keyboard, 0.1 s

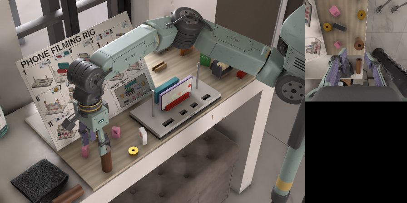R -162 905 810, 0 100 0, 68 0 -73, 50. Base. Camera 1039, 0 68 74, 100 0 0

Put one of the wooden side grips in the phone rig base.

> d5 w2
